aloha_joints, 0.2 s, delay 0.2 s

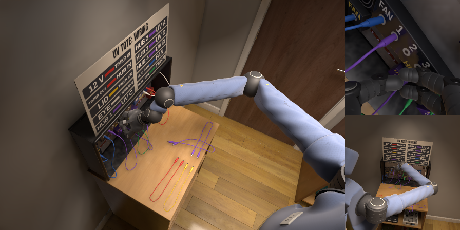R joints 77 29 -81 100 -57 -38 164, 921 40 170, 61 28 -74, 77 -43 47, 0, tips 0 -10 159, 15 4 159, -15 7 160. Torso joints 781. Base. Camera 311 341 1132, 41 -45 -79, -68 -73 7
[1.335, 0.506, -1.422, 1.742, -0.996, -0.669, 2.868, 0.00, 0.000, -0.010, 0.159, 0.015, 0.004, 0.159, -0.015, 0.007, 0.160, 0.781, 0.000, 0.000, 0.000]

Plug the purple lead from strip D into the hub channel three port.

[1.228, 0.535, -1.325, 1.805, -0.886, -0.805, 2.877, 0.00, 0.000, -0.006, 0.156, 0.015, 0.003, 0.159, -0.015, 0.004, 0.159, 0.781, 0.000, 0.000, 0.000]
